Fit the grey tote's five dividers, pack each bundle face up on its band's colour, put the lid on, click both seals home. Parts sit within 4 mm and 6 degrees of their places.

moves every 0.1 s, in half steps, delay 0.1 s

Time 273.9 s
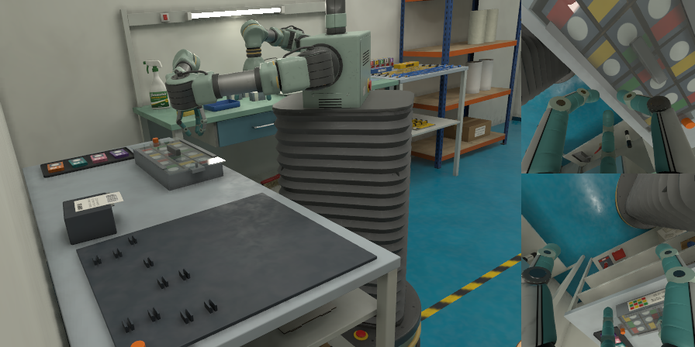C519 R488564676500600500456499410142t500418647i571541647m429541647e531516731 L432583619500600500407500464031t500523647i520488647m480489647e441537551

B440549470
B441548471
B443547472
B446544474
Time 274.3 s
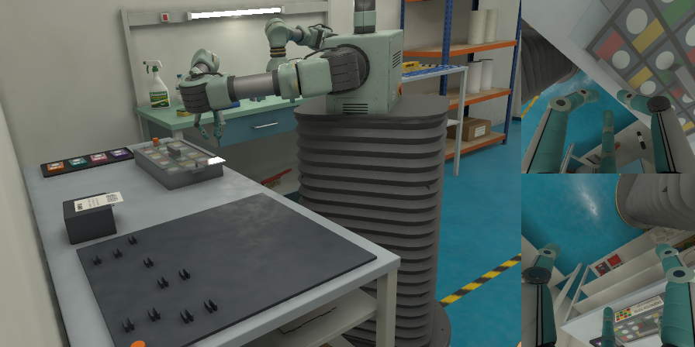C519 R513564653500600500448499414142t500418647i571541647m429541647e558516706 L452583601500600500404500473031t500523647i520488647m480489647e454537534

B449541475
B452538477
B456535479
B461531481
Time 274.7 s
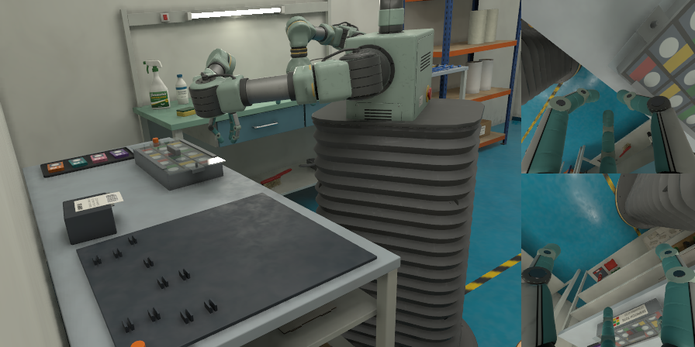C519 R530564633500600500443499418142t500418647i571541647m429541647e579516683 L465583586500600500402500479031t500523647i520488647m480489647e463537519

B467527483
B472522486
B478518489
B483513492
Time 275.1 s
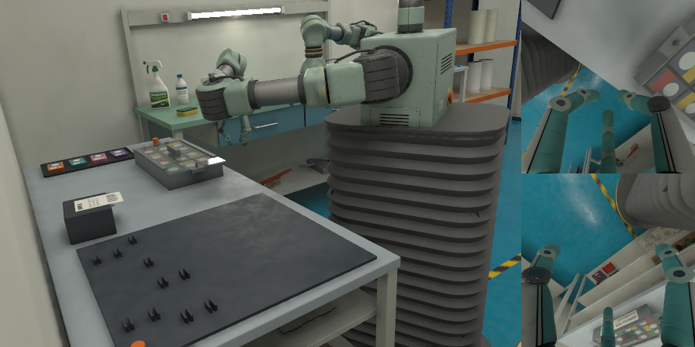C519 R540564620500600500439500421142t500418647i571541647m429541647e592516667 L474583576500600500401500484031t500523647i520488647m480489647e469537508

B490508495
hold
hold
hold
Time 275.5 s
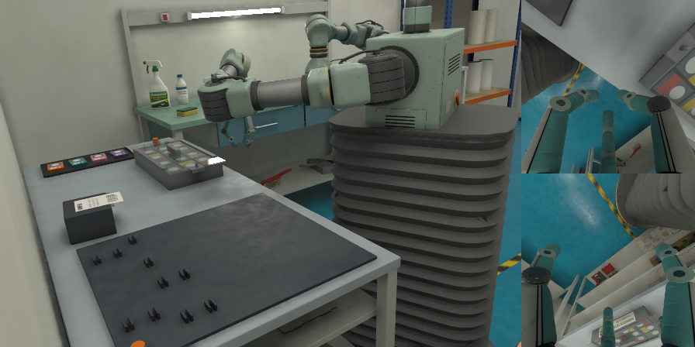C519 R543564616500600500438500421142t500418647i571541647m429541647e596516661 L476583573500600500401500485031t500523647i520488647m480489647e470537504

hold
hold
hold
hold
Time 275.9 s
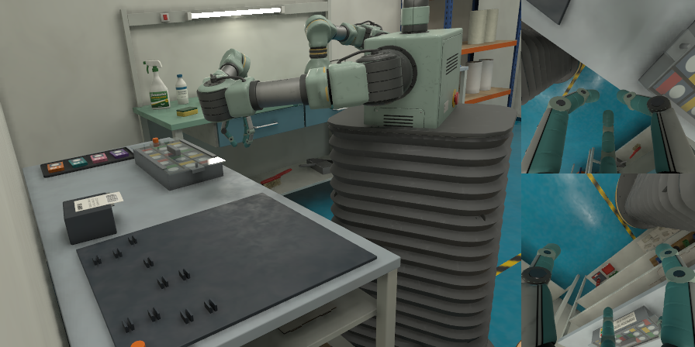C519 R543564617500600500438499421142t500418647i571541647m429541647e596516661 L476583573500600500401500485031t500523647i520488647m480489647e470537504

hold
hold
hold
hold
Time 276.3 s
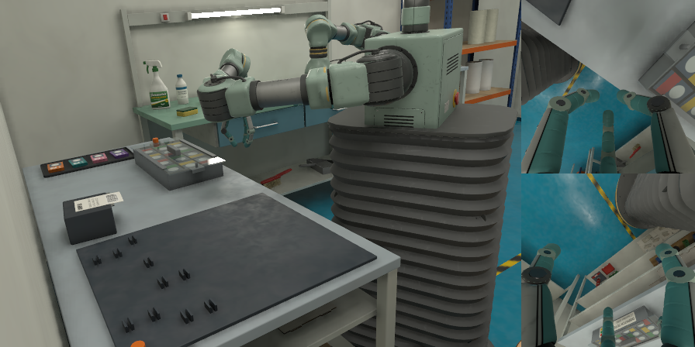C519 R543564617500600500438499421142t500418647i571541647m429541647e596516661 L476583573500600500401500485031t500523647i520488647m480489647e470537504

L500498496
L489498482
L475500464
L455504440
L439506417500498500500
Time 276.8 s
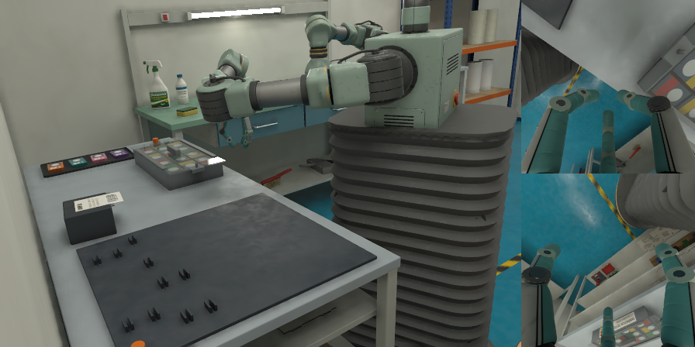C519 R543564617500600500438499421142t500418647i571541647m429541647e596516661 L474583571500600500401500485031t500523647i520488647m480489647e470537503

L428508394
L421510380
L422510369500498500500
L422510364
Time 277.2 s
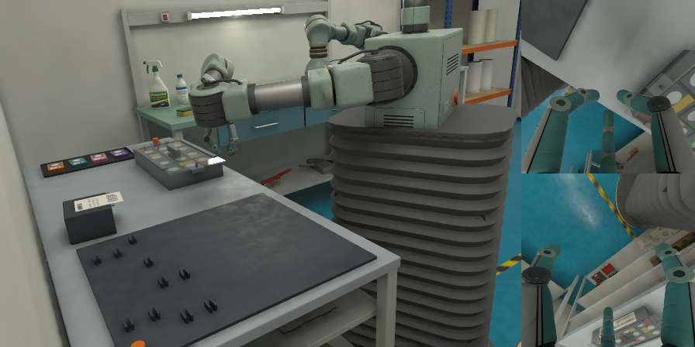C519 R543564617500600500438499421142t500418647i571541647m429541647e597516661 L462585556500600500401500484031t500523647i520488647m480489647e468537489

L427508363500498500500
L431508360500498500500
L436508358
L439508355500496500500
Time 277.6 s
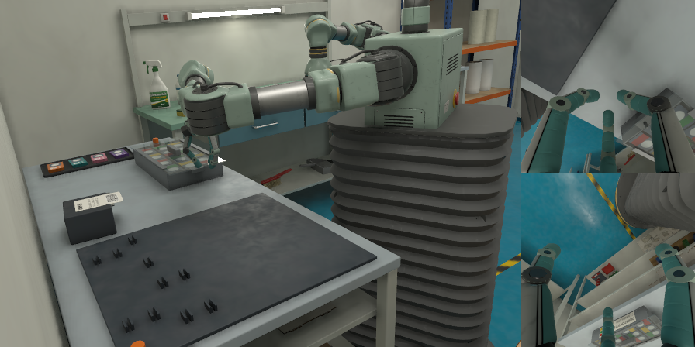C519 R543564617500600500438499421142t500418647i571541647m429541647e597516661 L452586538500600500401500483031t500523647i520488647m480489647e468536470

L445508353
L447508352
L454506351499496502500
L457506350
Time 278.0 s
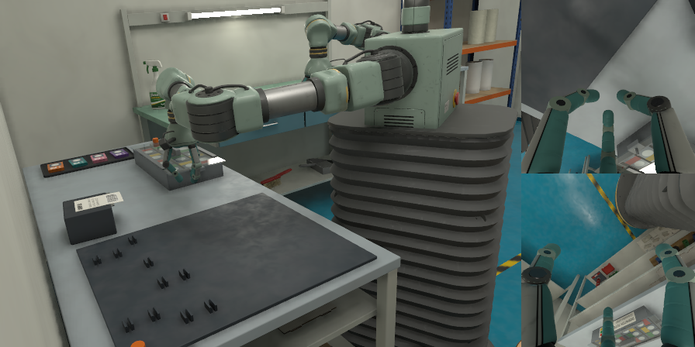C519 R543564617500600500438499421142t500418647i571541647m429541647e597516661 L441588513500600500402500482031t500523647i520488647m480489647e472535452

L462506348
L467506348500498500500t500501500i501499500m499499500
L472506346500498500500
L477504346500496500500
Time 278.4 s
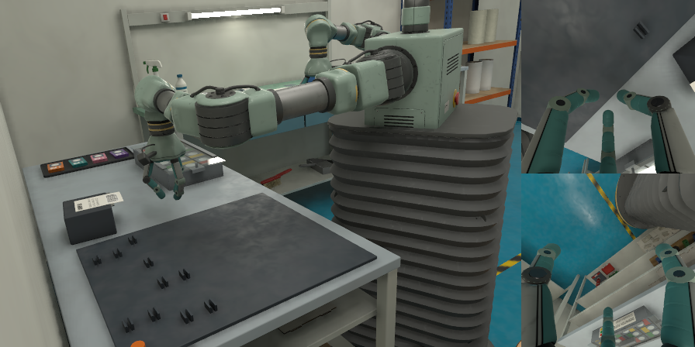C519 R543564616500600500438500421142t500418647i571541647m429541647e596516661 L434589490500600500402500480032t500524647i521488647m479488647e479534437

L481504346
L486502346
L491502344499496502500
L495500344
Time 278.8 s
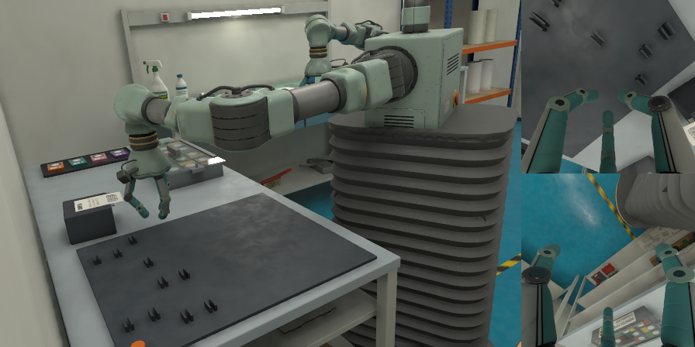C519 R543564616500600500438500421142t500418647i571541647m429541647e596516661 L430591466500600500402500479033t500524647i521488647m479488647e486533425

L502500344
L506498344498496499500
L511498344
L515496344
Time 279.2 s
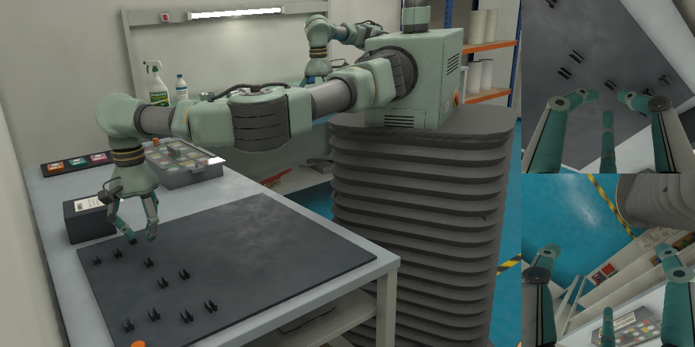C519 R543564616500600500438500421142t500418647i571541647m429541647e596516661 L429591442500600500403500477033t500524647i521488647m479488647e494531416

L519496346500498500500
L525496346499498502500
L529496346
L536498347499498502500
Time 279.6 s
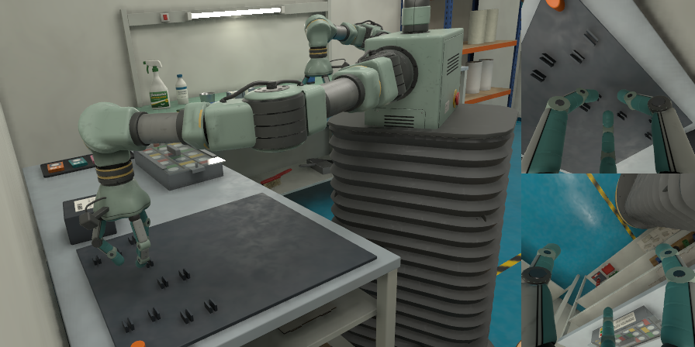C519 R543564616500600500438500421142t500418647i571541647m429541647e596517661 L431591419500600500403500475033t500524647i521488647m479488647e501530411

L539502349
L543512355500496500500
L542526367
L540540386
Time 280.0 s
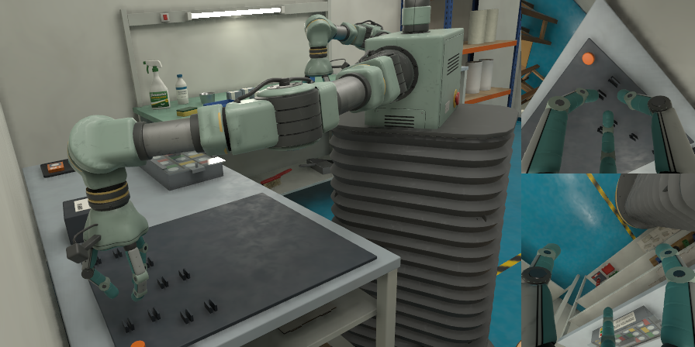C519 R543564616500600500438500421142t500418647i571541647m429541647e597517661 L436592395500600500403500474033t500524647i521488647m479488647e506528407

L532548418
L522548448
L511536476
hold
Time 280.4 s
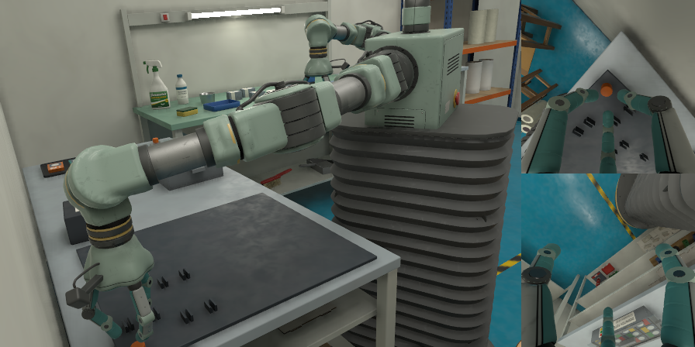C519 R543564616500600500438500421142t500418647i571541647m429541647e597517661 L441600382500600501404500474033t500524647i521488647m479488647e506529407

L503506499
hold
hold
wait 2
L504496502
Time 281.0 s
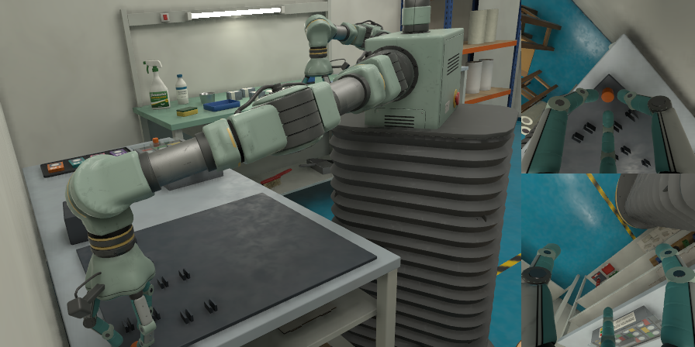C519 R543564616500600500438500421142t500418647i571541647m429541647e597517661 L441602382500600500404500474033t500524647i521488647m479488647e505530407

L505496504
hold
L505496504
hold
hold
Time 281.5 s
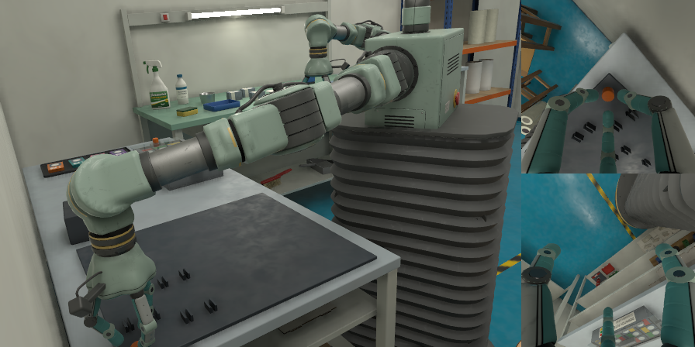C519 R543564616500600500438500421142t500418647i571541647m429541647e597517661 L441602382500600500404500474033t500524647i521488647m479488647e506530407

hold
L504504502
L504512502
L504520502
L502522501
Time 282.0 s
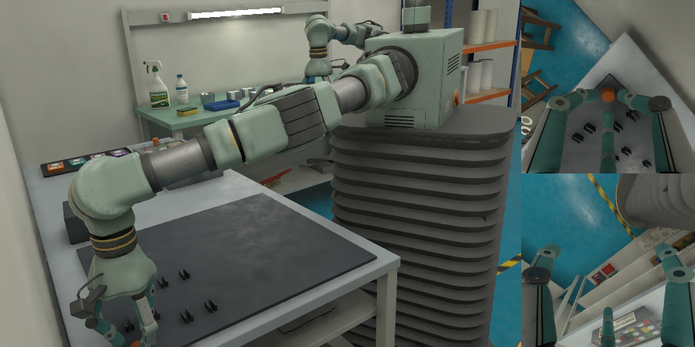C519 R543564616500600500438500421142t500418647i571541647m429541647e597517661 L441603382500600500404500474033t500524647i521488647m479488647e506530407

L502522501
L502520501t500496500i496502500m504502500
L504514502t500488500i490506500m511506500
L504508500t500488500i490506500m511506500
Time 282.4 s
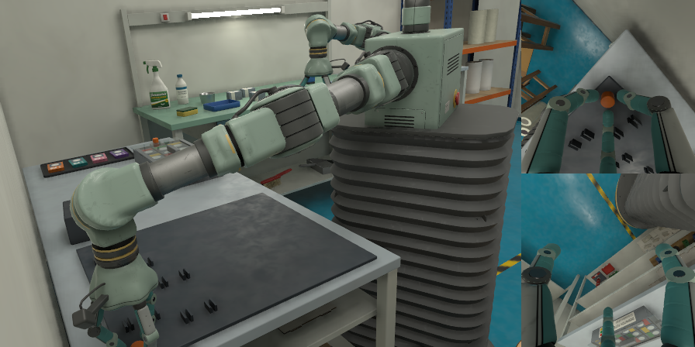C519 R543564616500600500438500421142t500418647i571541647m429541647e597517661 L441607382500600500404500474029t500522647i519489647m480489647e505531408

Lt500498499i497502499m503502499
L503500499t500496497i494504496m506504496
L503500499t500493496i490506494m509506494
Li491505495m509505495
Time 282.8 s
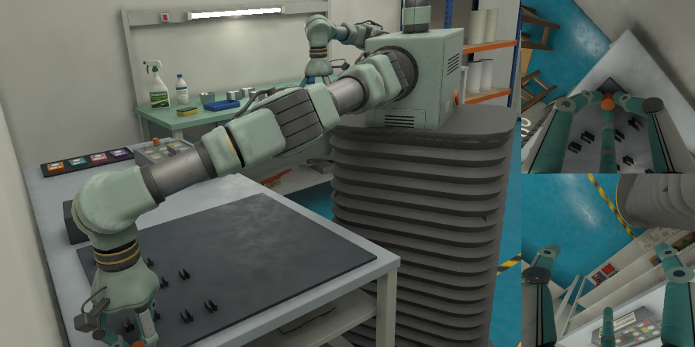C519 R543564616500600500438500421142t500418647i571541647m429541647e597517661 L441608382500600500404500474018t500516646i515492646m486492646e505531408

Lm508504496
hold
hold
L504486502
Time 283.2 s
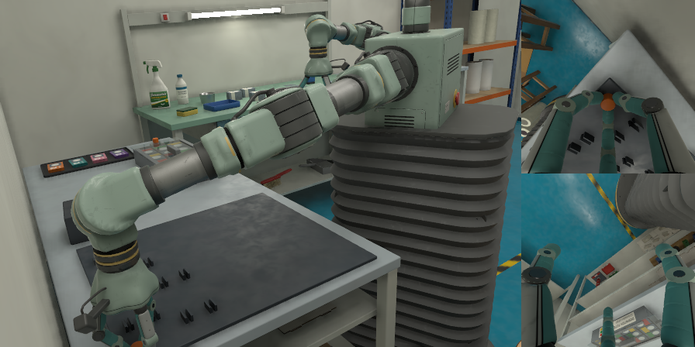C519 R543564616500600500438500421142t500418647i571541647m429541647e597517661 L441608382500600500404500474017t500516646i514492646m486492646e504531408

L504476502
L502468501
L502464501
L502456505
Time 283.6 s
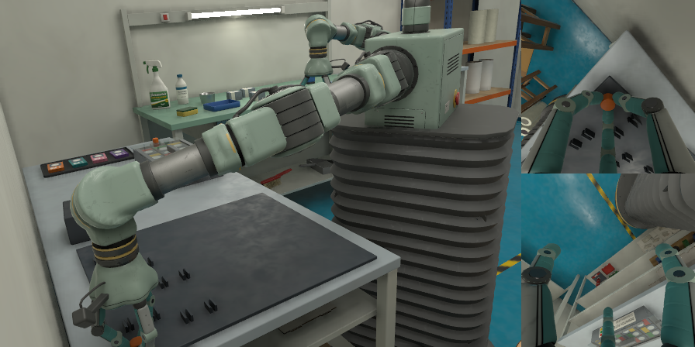C519 R543564616500600500438500421142t500418647i571541647m429541647e597517661 L441605382500600500404500474017t500516646i514492646m486492646e505531407

L503448512
L501434536
L501424560
L501422593
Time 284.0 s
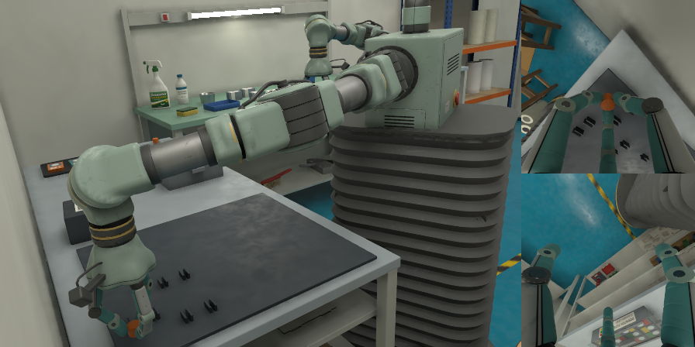C519 R543564616500600500438500421142t500418647i571541647m429541647e597517661 L441599384500600500404500474017t500516646i514492646m486492646e507529406

L500426619
L499440636500502500500
L498454647t500493496i494506497m506506496
L498470651
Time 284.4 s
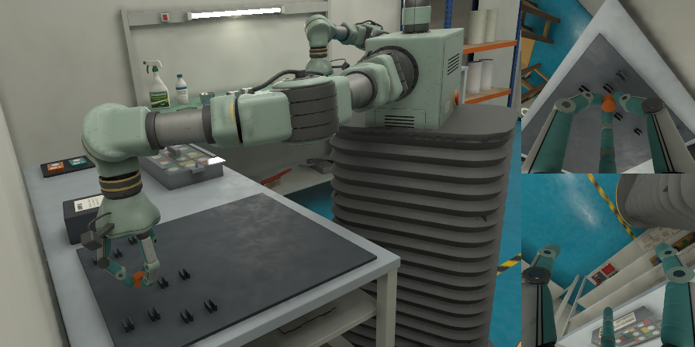C519 R543564616500600500438500421142t500418647i571541647m429541647e597517661 L441587402500600500403500474016t500517647i513491645m487491646e511526403

L498480656
L500488657500502500500i495506497m504506497
L500494657
L499496658
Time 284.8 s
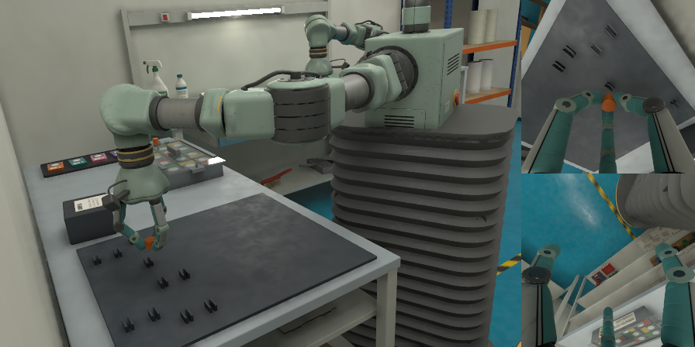C519 R543564616500600500438500421142t500418647i571541647m429541647e596517661 L440585426500600500403500475016t500517646i514492646m487492645e509526405

L497498658
L497496658
Re498502499 L498496656502502501500e428518559
L498496656
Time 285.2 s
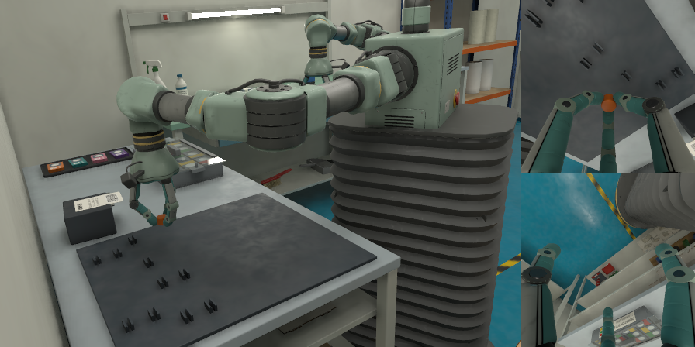C519 R543564616500600500438500421142t500418647i571541647m429541647e596516661 L440585450500600499403500475016t500517646i514492646m486492646e501529411

L498496656
L499496658500502500500
L499496658
L499496658501502498500
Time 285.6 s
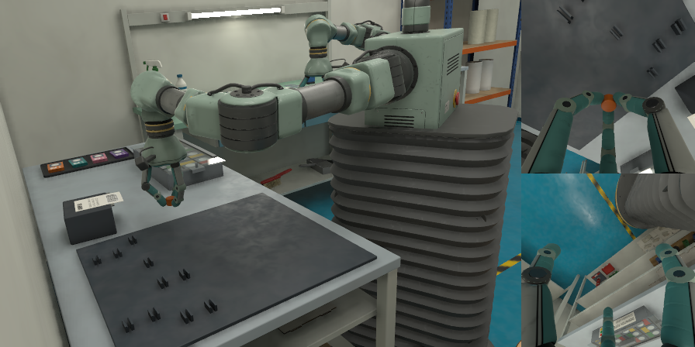C519 R543564616500600500438500421142t500418647i571541647m429541647e596517661 L440585473500600500403500476016t500517646i514492646m486492646e490532421

L498496656
L498496656502502501500
L498496656
L500496657
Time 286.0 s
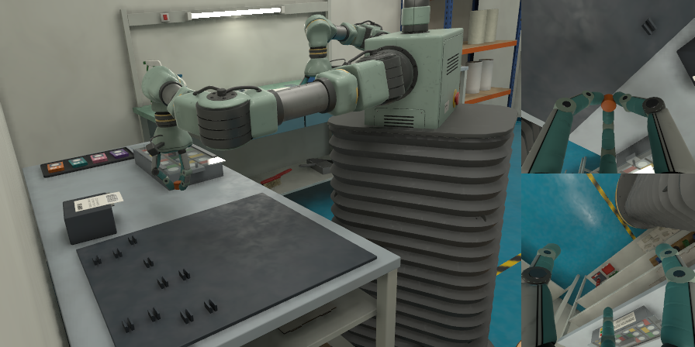C519 R543564616500600500438500421142t500418647i571541647m429541647e596517661 L440585497500600500403500477016t500517646i514492646m486492646e479534437

L497496658500502500500
L499496658i495506497m504506498
L497498658
L498498656502502501500
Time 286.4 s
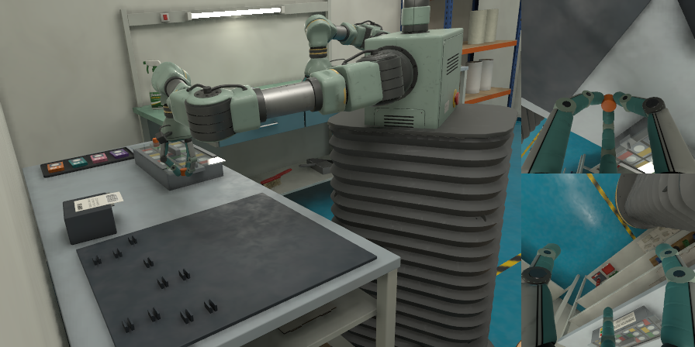C519 R543564617500600500438500421142t500418647i571541647m429541647e596517661 L439585522500600500402500478017t500517646i514492646m486493646e471535456

L498496656
L498496656
L499498654
L499502645499502502500
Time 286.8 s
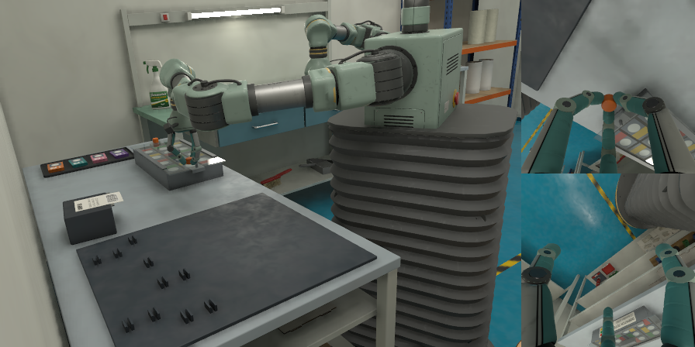C519 R543564617500600500438500421142t500418647i571541647m429541647e596517661 L439585546501600500402501479017t500517646i514492646m486493646e467535478

L499508630
L501518598
L502528563
L501524531
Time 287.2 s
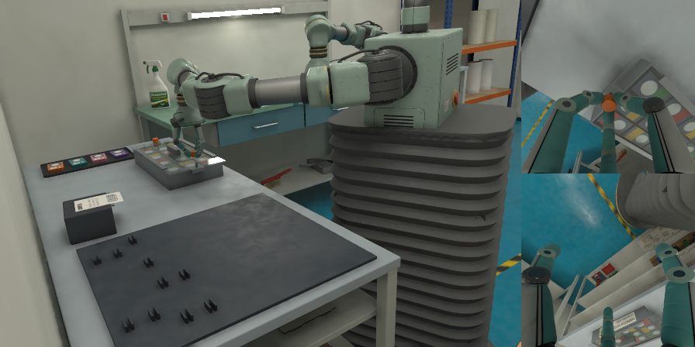C519 R543564617500600500438499421142t500418647i571541647m429541647e596517661 L439586565500600500402500479017t500517646i514492646m486493646e469534500

L501516512
L501504503502500501500i496507497m505505497
hold
hold
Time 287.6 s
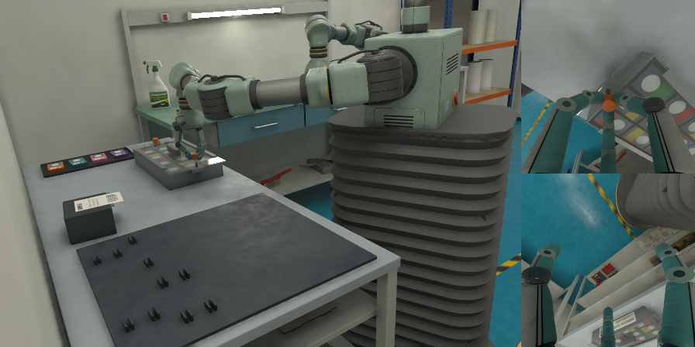C519 R543564617500600500438499421142t500418647i571541647m429541647e596517661 L439589568500600500402500479017t500517646i514493646m486493646e470536505

hold
hold
L503498495
L501498494
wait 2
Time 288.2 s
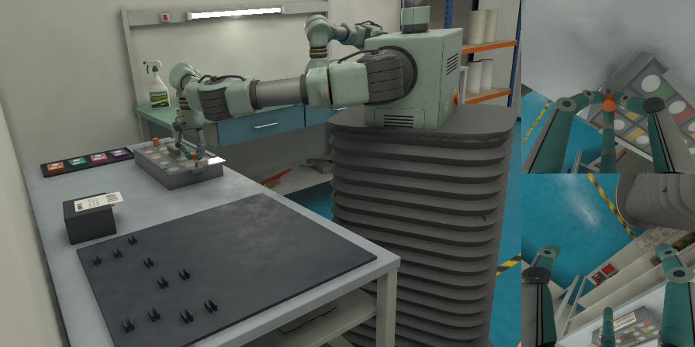C519 R543564617500600500438499421142t500418647i571541647m429541647e596517661 L439589568500600500402500479017t500517646i514493646m486493646e470536504

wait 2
L503500497
L504504495498500499500
L506510496
L503514497
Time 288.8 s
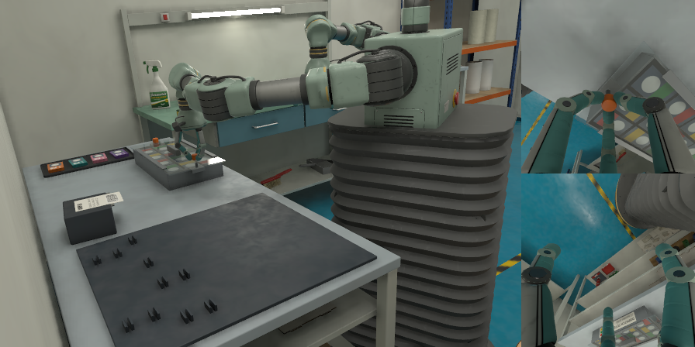C519 R543564617500600500438499421142t500418647i571541647m429541647e596517661 L439590568500600500402500479017t500517646i514493646m486493646e470536504

L503516499
L501516498
L503516497
L503514497
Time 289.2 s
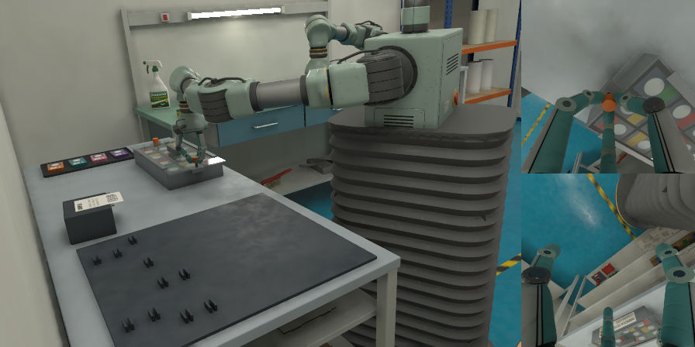C519 R543564617500600500438499421142t500418647i571541647m429541647e596517661 L439592568500600499402500479017t500517646i514493646m486493646e470538505

L503510497
L501506498
L501504498t500491496i496505497m503505497
hold
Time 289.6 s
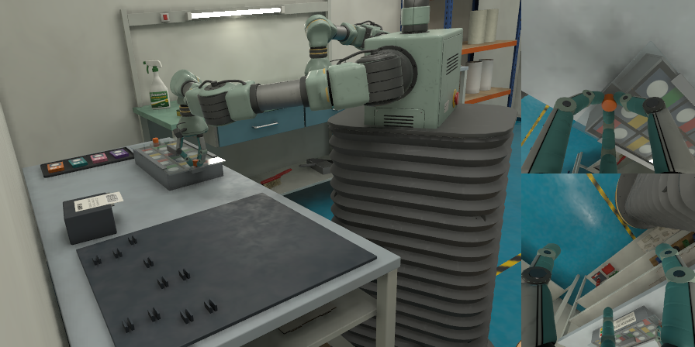C519 R543564617500600500438499421142t500418647i571541647m429541647e596517661 L439594567500600499402500479017t500517646i514493646m486493646e470539504

hold
hold
hold
hold
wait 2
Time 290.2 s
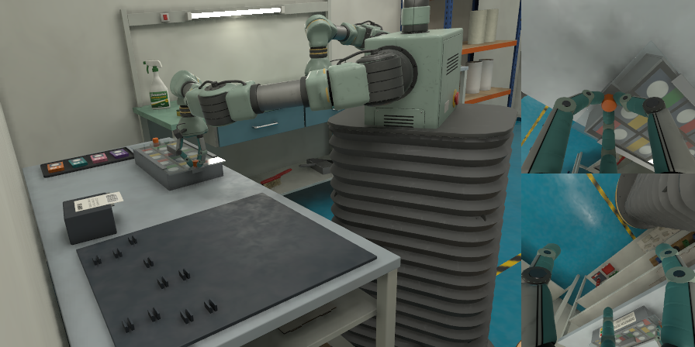C519 R543564617500600500438499421142t500418647i571541647m429541647e596517661 L439595567500600499402500479017t500517646i514493646m486493645e471539504

Lt500495498i498503499m502503499
Lt500499500i499500500m501500500
Lt500502500i501499500m499499500
Lt500503500i503499500m497499500
Lt500504500i504499500m496499500
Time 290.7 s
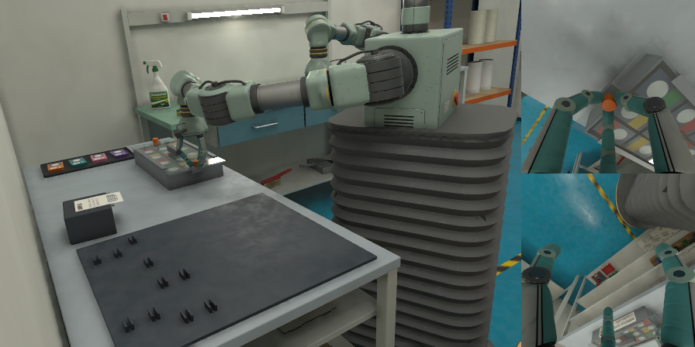C519 R543564617500600500438499421142t500418647i571541647m429541647e596517661 L439595567500600499402500479019t500519646i515492646m485492646e471539504

Li503499500m497499500
Lt500503500
hold
L502492496t500502501
L500478496502500501500
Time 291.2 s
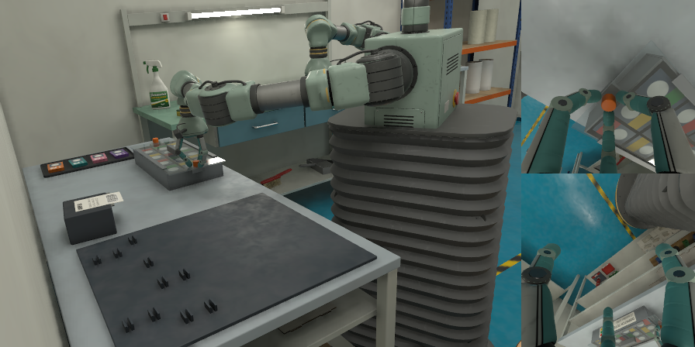C519 R543564617500600500438499421142t500418647i571541647m429541647e596517661 L439595567500600499402500479026t500522646i519491646m482491646e471539504

L500468496t500497501i496501501m503500501
L499464497t500495500
L501470498t500495500i496501500m503501501
Lt500499500m501500500
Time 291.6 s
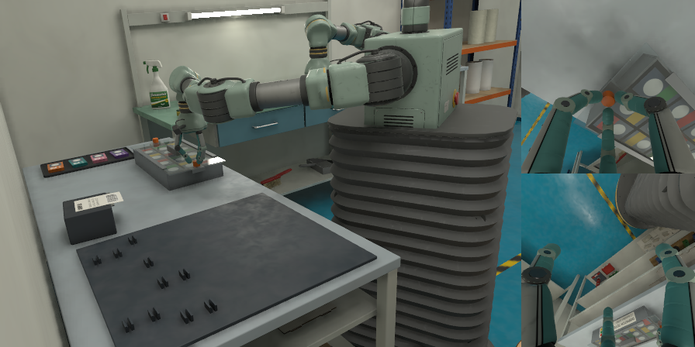C519 R543564617500600500438499421142t500418647i571541647m429541647e596517661 L439591567500600500402500479021t500519647i516491647m484491647e470537504

Lt500496498i494503497m505503497
Lt500497500i498501500m502502500
Lt500497499i497502499m503502499
Lt500499501i500500501m500500501
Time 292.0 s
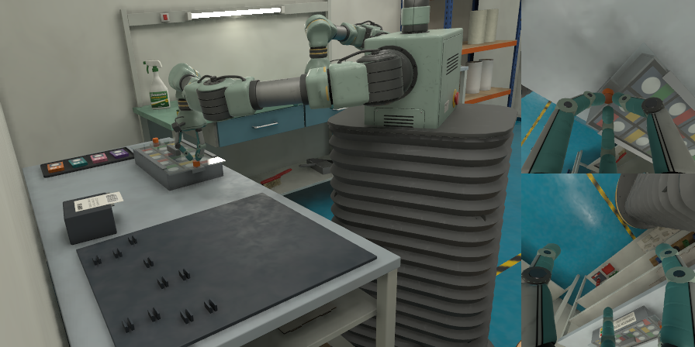C519 R543564617500600500438499421142t500418647i571541647m429541647e596517661 L439590567500600500402500479013t500515646i512493646m487493646e470536504

Lt500496501i497501501m503502501
Li497501501
Lt500495500i496502500m504502500
Lt500494500i495503500m505503500
Lt500494500m505503500
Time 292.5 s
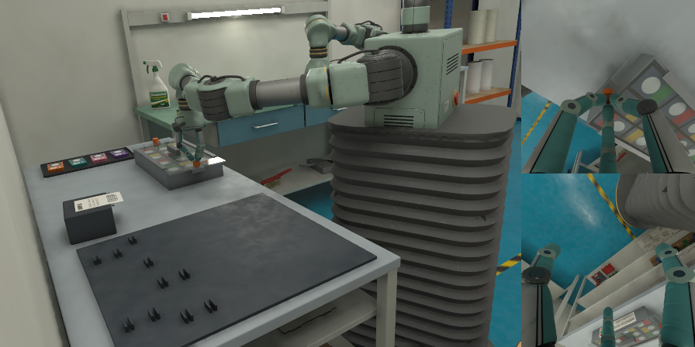C519 R543564617500600500438499421142t500418647i571541647m429541647e596517661 L439590567500600500402500479006t500511647i509494647m490494647e470536504

Lt500495500i496503500m505503500
L502500496t500496498i496503498m504502498
L502504496t500494497i493504496m507504496
L502510496i493504496
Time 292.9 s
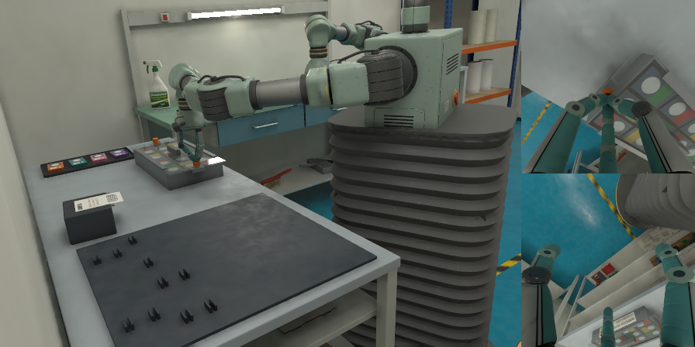C519 R543564617500600500438499421142t500418647i571541647m429541647e596517661 L439590567500600500402500479000t500507648i507496648m493496648e470536504

L503514499
L503518499t500493497i492505496m508505496
L503524499t500492496i491506495m509505495
L503530499
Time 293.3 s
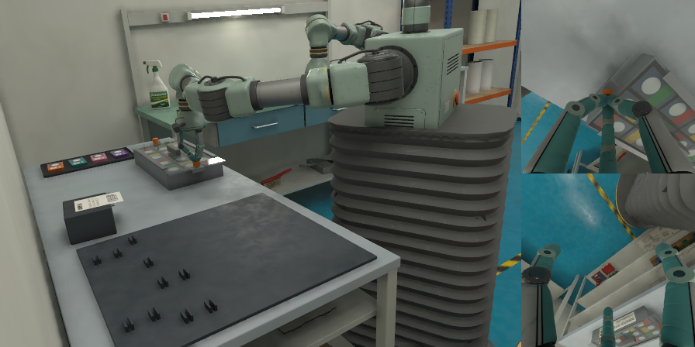C519 R543564617500600500438499421142t500418647i571541647m429541647e596517661 L439590567500600500402500479000t500507647i506496647m493496647e470537504

L501534498
L501536498
hold
L502530496
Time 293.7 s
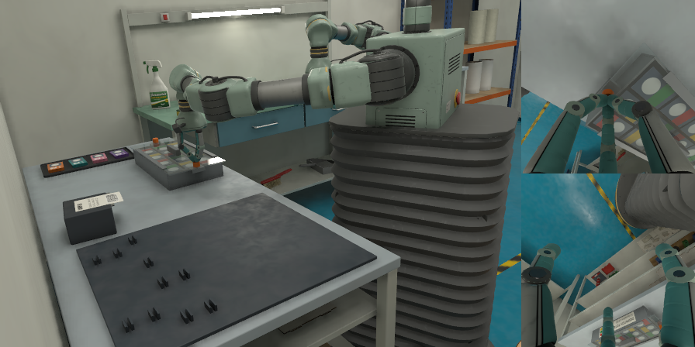C519 R544564616499600500438499421142t500418647i571541647m429541647e596517661 L439591567499600501402499479000t500506647i506496647m494496647e470537504

L502520496
L502510496
L503500497
L503496497t500495497i493504496m507504496
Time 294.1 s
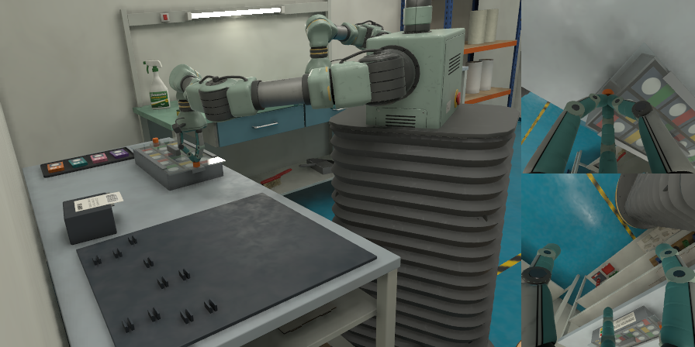C519 R543564617500600500438499421142t500418647i571541647m429541647e596517661 L439591567499600500402500479000t500506647i506496647m494496647e470537504

Lt500504499i501499498m498499498
Lt500513499i511494499m489494499
L503494497t500516500i514492500m487492500
hold
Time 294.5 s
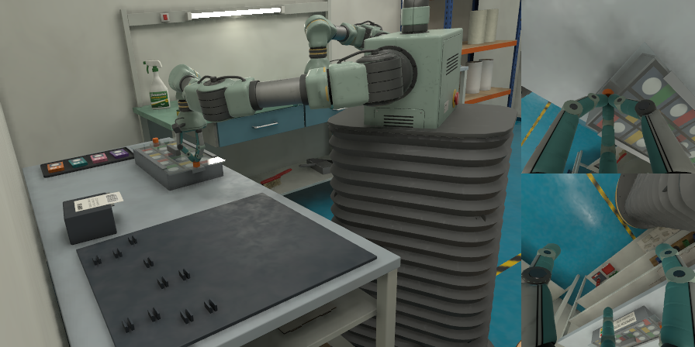C519 R543564617500600500438499422142t500418647i571541647m429541647e596517661 L439591567500600500402500479005t500511646i509495646m491495646e470537504

Lm494496501
hold
L501498498
L501502498
